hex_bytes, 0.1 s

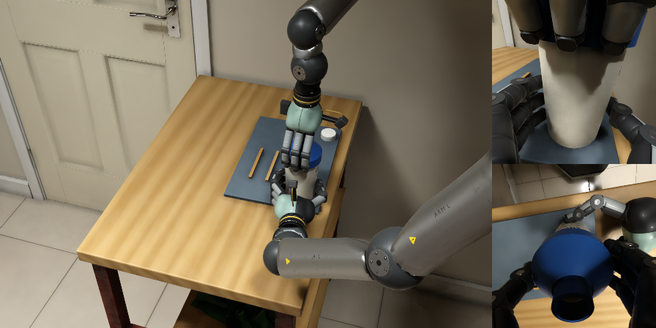R 120 877 1046, -1 100 0, -37 -1 -93, 84, tips 0 -53 145, 23 43 146, 0 49 147, -23 43 147. L 117 964 1037, 17 9 98, 99 -1 -17, 68, tips 0 45 145, 23 -41 146, 0 -40 147, -23 -39 146. Base. Camera 1019, -1 66 75, 100 1 0

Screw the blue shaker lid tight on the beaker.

7FB80080580A7F3A9173D800800800800800800800800800800800800800800800800800800943800800800800800800800800800800800800800800800
